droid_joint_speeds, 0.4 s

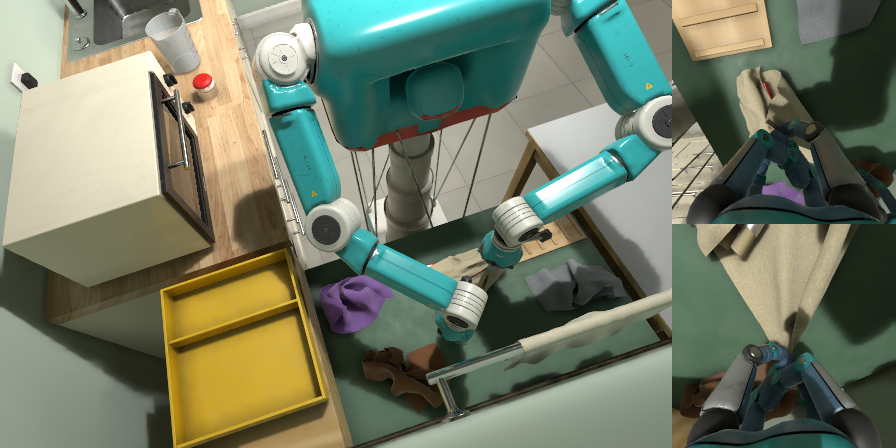R joints 53 9 -55 54 49 -81 37, 499 -77 800, 0 1 -100, 98 18 0, 0, tips 0 -4 120, -17 0 78, 0 9 122, 11 0 101. L joints 62 26 -82 93 65 -77 -59, 385 69 845, 0 0 -100, 77 64 1, 0, tips 0 2 119, -18 0 77, 0 -10 123, 11 0 98. Torso joints 539. Base. Camera 670 -264 1773, -48 0 -88, 25 96 -14

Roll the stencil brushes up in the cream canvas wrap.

[-0.01, 0.00, 0.00, 0.01, 0.00, 0.00, 0.00, 1.00, 0.000, 0.000, 0.000, 0.000, 0.000, 0.000, 0.000, 0.000, 0.000, 0.000, 0.000, 0.000, 0.08, 0.11, -0.03, -0.15, 0.15, 0.12, -0.83, 1.00, 0.000, 0.000, 0.000, 0.000, 0.000, 0.000, 0.000, 0.000, 0.000, 0.000, 0.000, 0.000, 0.000, 0.000, 0.000, 0.000]
